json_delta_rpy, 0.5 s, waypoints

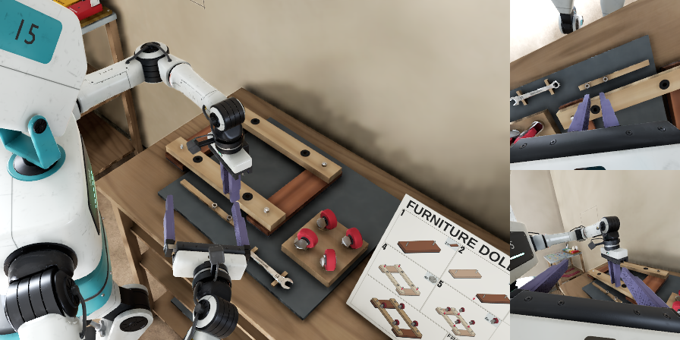R 353 -68 255, 15 99 -7, 94 -16 -29, 128. L 453 89 91, 1 0 -100, -26 97 -1, 22. Base. Camera 247 -741 1076, 21 65 -73, 95 -30 1

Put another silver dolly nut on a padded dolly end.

{"left": {"position": {"x": -39.0, "y": 27.0, "z": -18.6}, "rotation": {"roll": 0.2, "pitch": 0.3, "yaw": 19.3}}}
